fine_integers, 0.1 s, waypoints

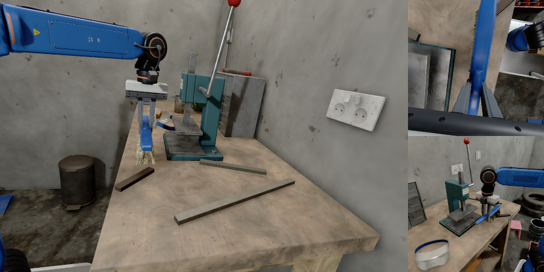R 621 173 82, 0 1 -100, -100 -3 0, 22. Camera 625 -547 321, 27 91 -32, 96 -24 13
62061,17284,8227,-22477,21853,143,2155

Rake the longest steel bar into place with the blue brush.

64762,7305,8227,-24292,19932,-39,98
